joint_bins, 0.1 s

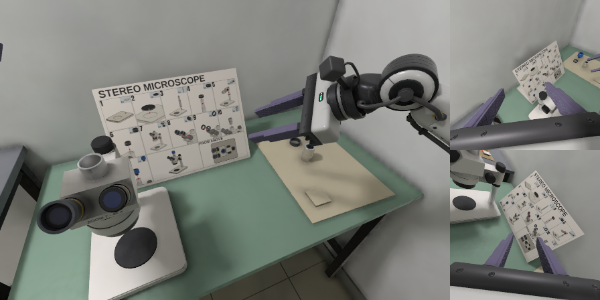R joints 49 58 -34 119 -102 62 -27, 534 -161 968, 57 58 -59, 82 -41 40, 58. L joints 95 66 -46 110 -89 88 21, 504 272 1164, 69 -32 -65, -42 -91 0, 103. Torso joints 269. Base. Camera 153 -15 1246, 74 -13 -66, -18 -98 0

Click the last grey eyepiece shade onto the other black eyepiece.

123 130 128 122 122 124 136 115 128 128 128 128 128 128 128 205 128 128 128 128
